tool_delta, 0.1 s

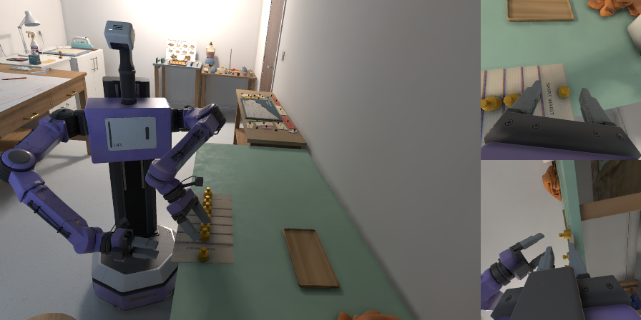R -199 681 676, 100 0 -9, 0 100 0, 30. L -60 608 711, 62 76 -18, -26 -1 -97, 74. Base. Camera 715, 5 45 89, 99 -11 0

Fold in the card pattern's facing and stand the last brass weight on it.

R505500467500500500500 L478464464507482489520 B500500500
